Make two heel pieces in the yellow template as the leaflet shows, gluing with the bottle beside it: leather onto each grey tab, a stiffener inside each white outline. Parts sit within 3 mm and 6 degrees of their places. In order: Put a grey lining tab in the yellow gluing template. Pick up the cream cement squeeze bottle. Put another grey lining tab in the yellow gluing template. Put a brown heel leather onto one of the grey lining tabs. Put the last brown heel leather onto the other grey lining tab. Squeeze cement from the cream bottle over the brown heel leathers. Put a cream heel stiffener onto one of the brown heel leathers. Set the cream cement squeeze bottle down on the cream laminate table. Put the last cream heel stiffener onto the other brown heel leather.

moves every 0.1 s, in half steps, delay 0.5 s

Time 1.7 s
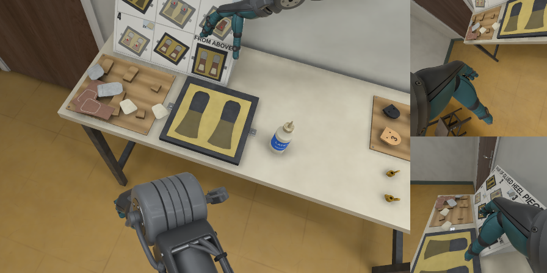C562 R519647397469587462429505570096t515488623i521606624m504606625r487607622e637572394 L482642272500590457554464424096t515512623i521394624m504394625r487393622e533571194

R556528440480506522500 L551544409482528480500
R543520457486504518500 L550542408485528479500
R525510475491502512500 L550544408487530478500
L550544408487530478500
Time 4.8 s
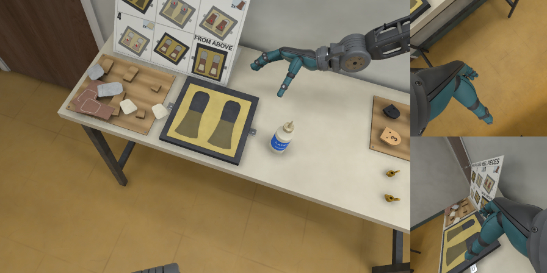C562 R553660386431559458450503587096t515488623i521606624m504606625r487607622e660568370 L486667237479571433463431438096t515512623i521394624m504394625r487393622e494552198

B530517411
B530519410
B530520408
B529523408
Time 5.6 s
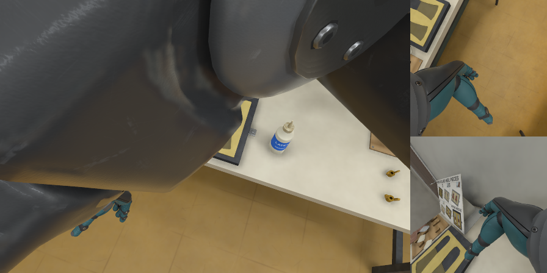C562 R571660397420559493494503600096t515488623i521606624m504606625r487607622e659568334 L445667293451571449440430461096t515512623i521394624m504394625r487393622e433552255

B518528413
B516527417
B513526420
B510525424
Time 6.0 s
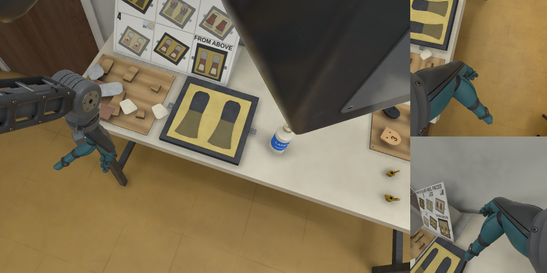C562 R579660395420559514519503598096t515488623i521606624m504606625r487607622e648568311 L431667326440571463432430478096t515512623i521394624m504394625r487393622e410552292

B508523428
B506521433
B505519438
B503518444
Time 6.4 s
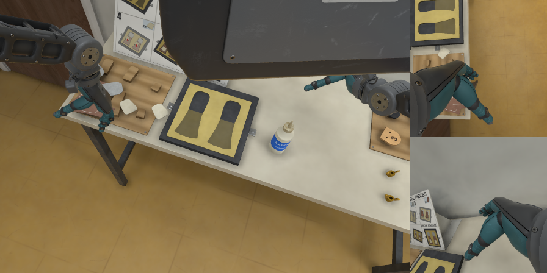C562 R586660388426559532542504591096t515488623i521606624m504606625r487607622e633568290 L426667356433571479428430495096t515512623i521394624m504394625r487393622e397552327

B502516450
B501513456
B501510463
B501508470
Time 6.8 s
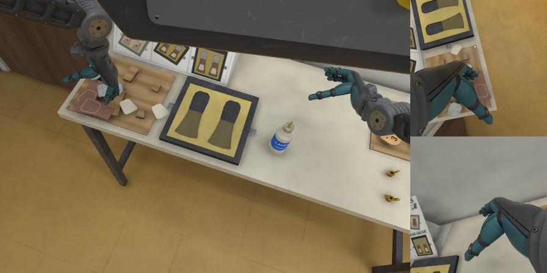C562 R590660378434559546559503581096t515488623i521606624m504606625r487607622e618568273 L427667379430571493429430509096t515512623i521394624m504394625r487393622e393552355

B500506477
B500505484
B500503492
hold
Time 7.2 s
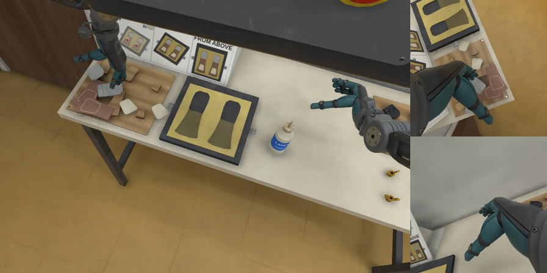C562 R591660370441559555569503572096t515488623i521606624m504606625r487607622e606568263 L430667393429571502431430519096t515512623i521394624m504394625r487393622e393552372

hold
hold
hold
hold
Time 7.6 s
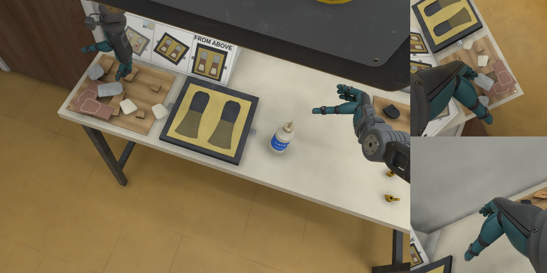C562 R592660366444559558574504568096t515488623i521606624m504606625r487607622e601568259 L432667398430571506432430523096t515512623i521394624m504394625r487393622e394552379

hold
hold
Li499500500m500508500r500502501
Li497500500m500530494r500525500
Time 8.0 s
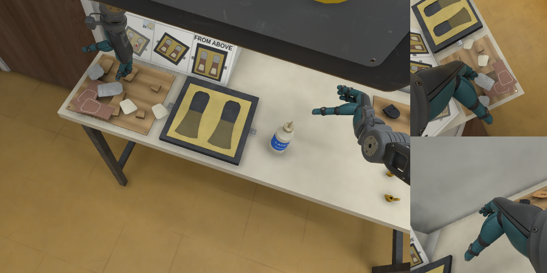C562 R592660366444559558574503568096t515488623i521606624m504606625r487607622e601568259 L432667399430571506432431523096t515512623i521394624m504394625r487393622e394552379

Li495500500m501553474r501555484
Li495500500m502551453r502560458
Lm502530457r502538446
Lr501512464
Lr501501484
Lm500501498r501500495
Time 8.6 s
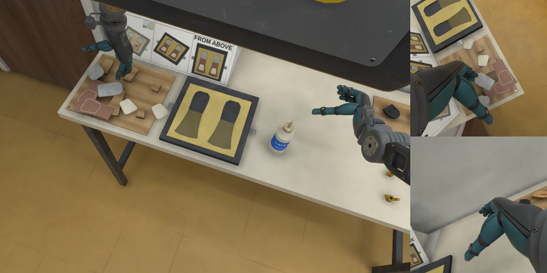C562 R592660366444559558574503568096t515488623i521606624m504606625r487607622e601568259 L432667399430571506432430523093t515512623i519394624m504415623r487409623e394552379

hold
hold
hold
hold
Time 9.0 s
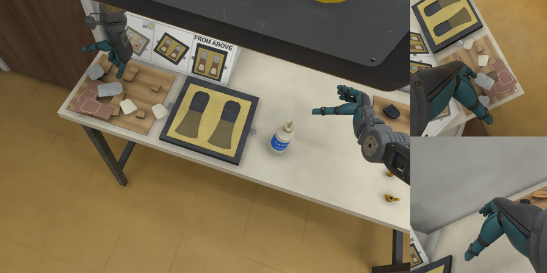C562 R592660366444559558574503568096t515488623i521606624m504606625r487607622e601568259 L432667399430571506432431523072t515512623i515395624m506456576r489459570e394552379

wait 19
R495510491502498501500 L500500500497504497500
R487522478505494504500 L499500497494508493500
R473534455509488506500 L497498497489516489500
R462542438512484509500 L496498494485524488500t500495502i500510502
R451552422515480512500 L495498496481528484500t500488501i500517498
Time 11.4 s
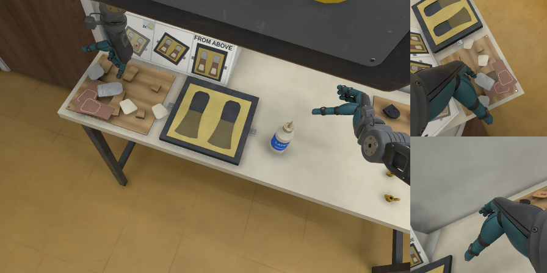C562 R592660366444559558574503568096t515488623i521606624m504606625r487607622e601568259 L432667399430571506432430523072t515512623i515395624m506457574r490459566e394552379

R450556420515478512500 L495498496478530485500i500516497
R453550428513478511500 L497500497476530484500t500489499i500513489
R463542442511482511500 L496504494475530486500t500490494i500505493
R476530463506488507500 L497510497475528486500t500488487i500504492
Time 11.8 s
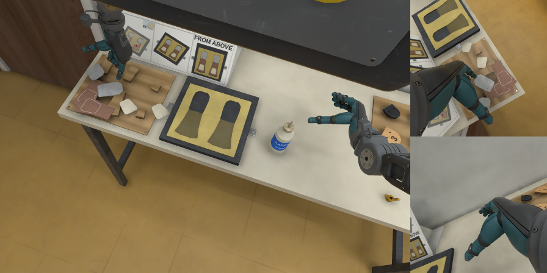C562 R588664360439555557570502572096t515488623i521606624m504606625r487607622e603568261 L432667398434575508430436532072t515512623i515395624m506457574r490459566e393551379

R488520480503494503500 L497514497475530488500t500496493i500502495
R496510494 L498522495474530490500t500497493
L498528495475530492500t500498499i500502499
R500502500 L498532495474530494500t500493498i501505499m500500498r500500498
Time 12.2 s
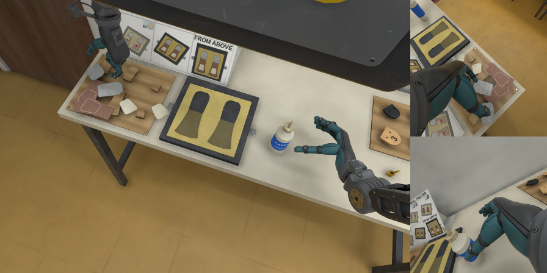C562 R578675344426543552558500582096t515488623i521606624m504606625r487607622e604574269 L432668397446584508434452557044t515496623i515417616m506457574r490459566e393549382

L500532496473530493500t500498497i500499500m500499500r499500500
L499532497472530495500i500498500m500499500
L499532497474530496500m500500501r500500501
L499532497475530499500
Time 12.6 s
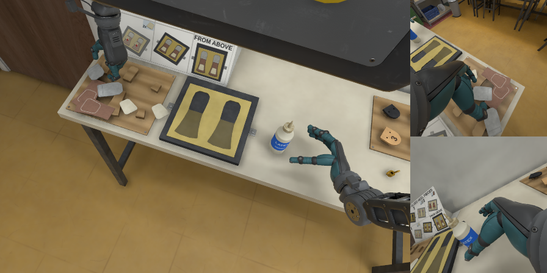C562 R576678341424541551556500583096t515488623i521606624m504606625r487607622e603576272 L431672396454589504445468577036t516489613i515420611m506457574r490459566e397554383

L500532496477526499500
L501528498482520502500
L500524500490512503500
L498516499
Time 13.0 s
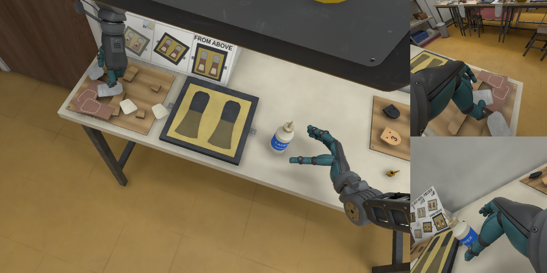C562 R576678341424541551556500583096t515488623i521606624m504606625r487607622e603576272 L431678395457590497459484590034t516486611i515419611m506456574r490460566e403561385

L498512499500502500500
hold
hold
hold
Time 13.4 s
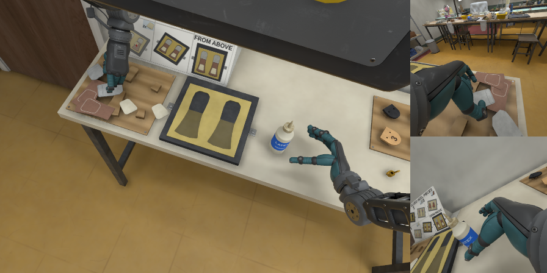C562 R576678341424541551556500583096t515488623i521606624m504606625r487607622e603576272 L431684394456589490475498597034t516487610i515419611m506456574r490459566e416570387

hold
hold
R497502503 L502502501
R492504503 L502506501
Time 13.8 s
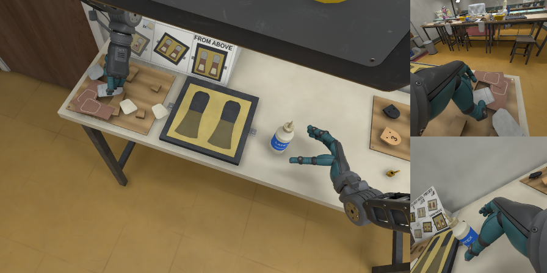C562 R576678341424541551556500583096t515488623i521606624m504606625r487607622e603576272 L431686394456589491476498597034t516487610i515419611m506456574r490459566e417571387

R482506508 L501512503498500499500
R476508512 L501516503
R469510518 L501520503
R466512521r500497500 L501524503
R463512522500498500500t500505502i500497501m500498500 L500524500
R465512523t500504501i500496501m500495500r500496500 L500520500
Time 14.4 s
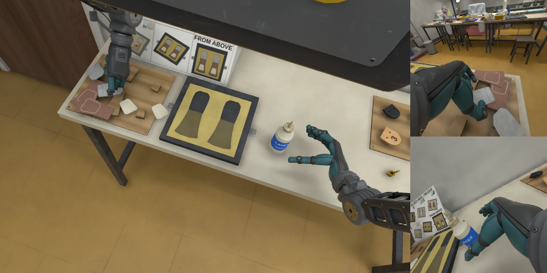C562 R575679342424541551556500583096t515488623i521606624m504606625r487607622e602577272 L431687394456589490476499597034t516487610i515419611m506456574r490459566e418572387

R467510523t500504501i500496501m500495500r500497500 L500512500
R467510523t500504501i500497501m500499500r500495500 L499508502
R468510522t500510502i500495501m500498500 L499504502
R473510519t500504500i500495500m500495500r500496500 L502502501
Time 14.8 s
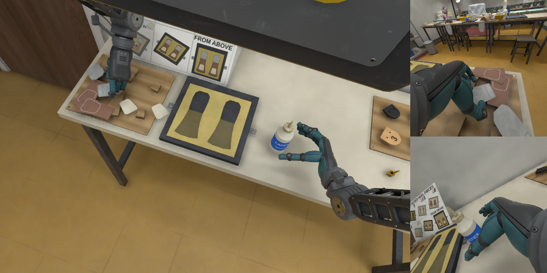C562 R569681345424541551556500583096t515488623i521606624m504606625r488605622e599579274 L432691395457589490476499597034t516487610i515419611m506456574r490459566e422574387

R480506513i500497499m500495500
R488504508t500498499i500499499m500496500r500498500
hold
hold
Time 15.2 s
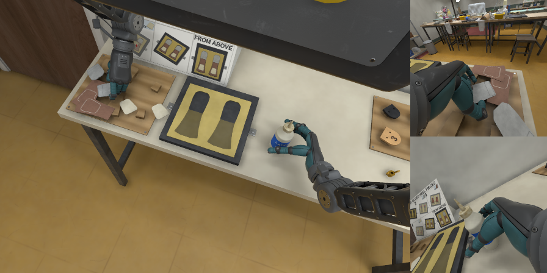C562 R561683350424541550555500583091t515495625i521600626m504602625r488599622e594582278 L431693395456589490476499597034t516487610i515419611m506456574r490459566e426576387

Rt500500499
Rt500502501i500497501m500498500
R500500500t500501500i500500501m500499500
Ri500501500 Lt501496496i501505496
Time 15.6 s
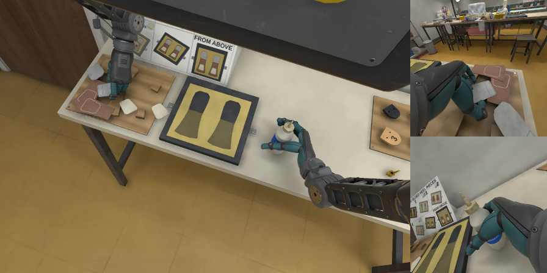C562 R558684352424541550555500583084t515498626i521596625m504597625r488597622e592584280 L432693395457589490476499597034t516487610i515419611m506456574r490459566e426576387

Rm500501500
L500502500t500496497
Lt500496499i500504499
Lt500498500i500502500m500500499r500500499
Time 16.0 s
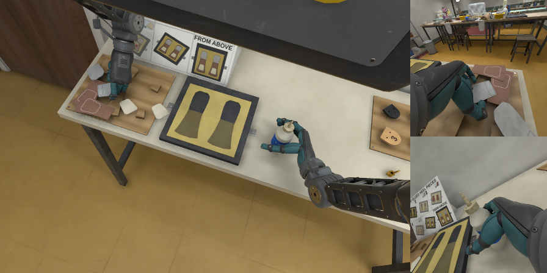C562 R558684352424541550555500583082t515498625i521595626m504595625r488597622e592583280 L432693395457589490476499597034t516487610i515419611m506456574r490459566e426576387

L500502500t500498500i500503500m500500499r500501500
hold
Lt500499500i500501500m500500501r500500501
Li500502500m500500499r500500499
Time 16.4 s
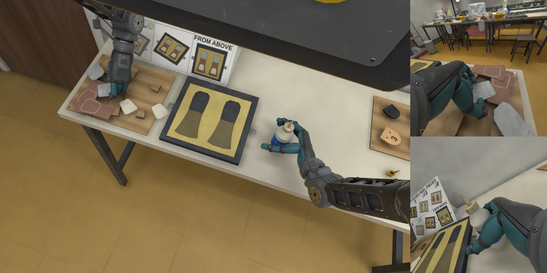C562 R558684352424541550555500583083t515498625i521596626m504596625r488597622e592583280 L432694395457590490476499597027t516482606i516425607m506456574r490459566e426576387

Lt500501500i500500501m500500501r500499500
Lt500499500i500502500m500500499r500500499
Lt499504500i499493500m500500501r500500501
Lt499507504i499491503
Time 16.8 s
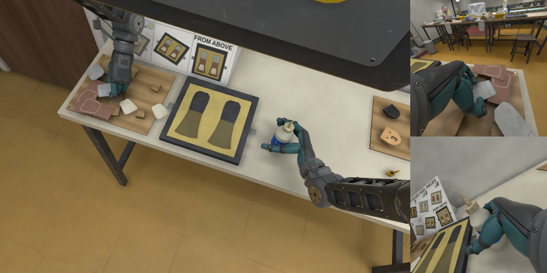C562 R558684352424541550555500583083t515498625i521596626m504596625r488597622e592583280 L432694395457590490476499597023t516480606i517428608m506456574r490460566e427576387

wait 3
L500496500t500501500
L500490500
L500480500
L503472499
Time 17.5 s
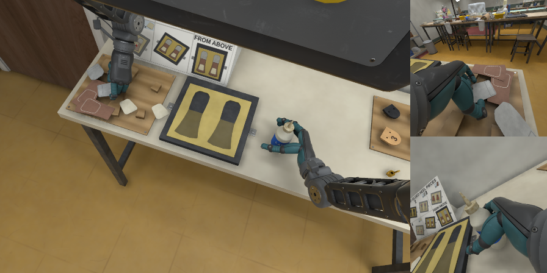C562 R558684352424541550555500583083t515498625i521596626m504596625r488597622e592583280 L432694395457590490476499597034t515486610i516419611m506456574r490460566e427576387

L500468500
L500470500
L500476500
L501484498
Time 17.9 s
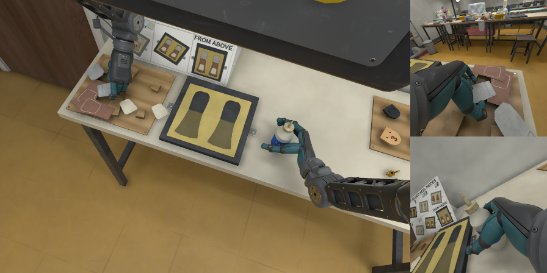C562 R558684352424541550555500583083t515498625i521596626m504596625r488597622e592583280 L432692395457590490476499597034t515487610i516419611m506456574r490460566e424575387

hold
hold
hold
hold
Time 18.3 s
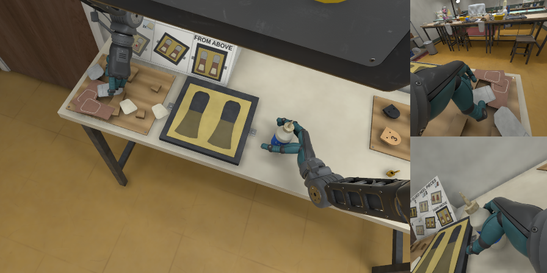C562 R558684352424541550555500583083t515498625i521596626m504596625r488597622e592583280 L432686395457590490476499597035t515487610i516419611m506456574r490460566e418571387

hold
L500502500
L500508500
L498514499
L498520499
L498526499
L500530500
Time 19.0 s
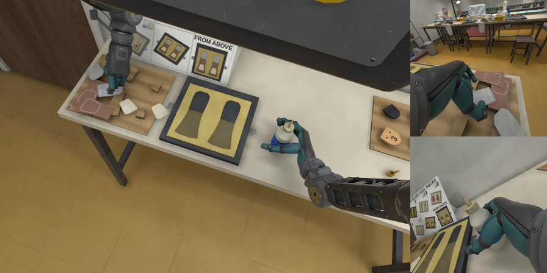C562 R558684352424541550555500583083t515498625i521596626m504596625r488597622e592583280 L432685395457589490476499597035t515487610i516419611m506456574r490460566e417571387

L500528500
L500524500
L500518500
L500512500
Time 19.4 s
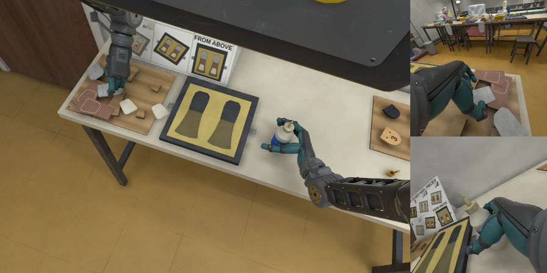C562 R558684352424541550555500583083t515498625i521596626m504596625r488597622e592583280 L431688395457589490476499597035t515487610i516419611m506456574r490460566e420572387

hold
Li499500501
hold
hold
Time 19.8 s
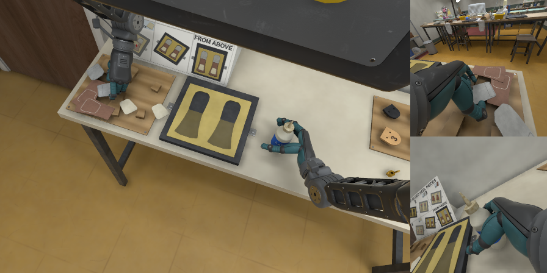C562 R558684352424541550555500583083t515498625i521596626m504596625r488597622e592583280 L431694394456589490476499597035t515487610i516419611m506456574r490460566e427576387

L500504500t500498500i500502500r500500499
L500506500t500496500i500504499m500500497r500500497
Li500504499
L502506501m500500497r500500497
Lt500498499m500500497r500500497
Lm500500497r500500497
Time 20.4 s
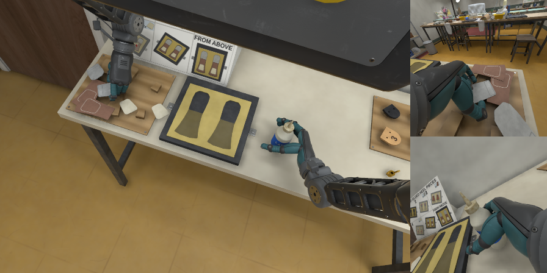C562 R558684352424541550555500583083t515498625i521596626m504596625r488597622e592583280 L431694394457589489476500597034t515487610i516420611m506456574r490460566e427577387

Lm500500497r500500497
Lm500500497r500499498
Lm500500497r500499498
Lm500499498
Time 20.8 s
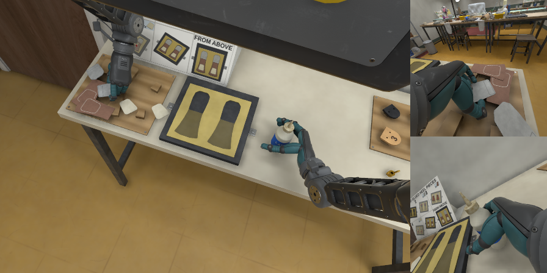C562 R558684352424541550555500583083t515498625i521596626m504596625r488597622e592583280 L431695394456589490476500597030t515484610i516423610m506456571r490460562e428577386

Lr500499499
hold
L500500500500500500500
hold
hold
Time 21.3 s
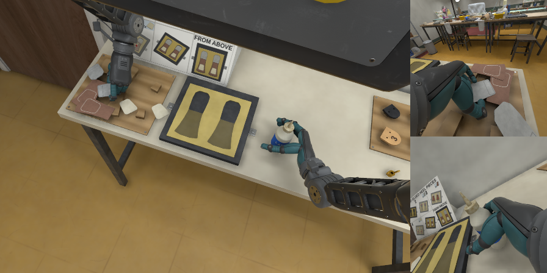C562 R558684352424541550555500583083t515498625i521596626m504596625r488597622e592583280 L431695394457589490476500597030t515484610i516423610m506456566r490459559e428577386

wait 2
Lt500499500i500501500
Lt500502500i500498500m500501509r500502508
L502498501t500499500i500501499m500501507r500502507
L502494501502500501500t500498500i500502499m500500502r500500502
Lm500500497r500500497
Lr500500497
Lm500500497r500500497
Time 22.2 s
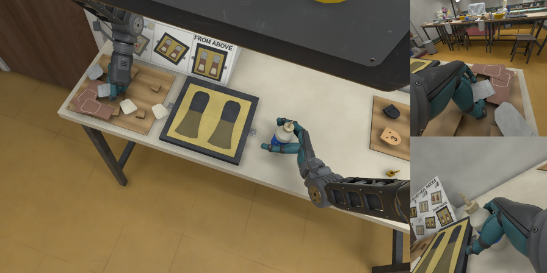C562 R558684352424541550555500583083t515498625i521596626m504596625r488597622e592583280 L431695394457589489476500597031t515484610i516422610m506455566r490458558e428577386

Lm500500497
Lt500499499m500500497r500499498
Lm500500498
Lr500499499
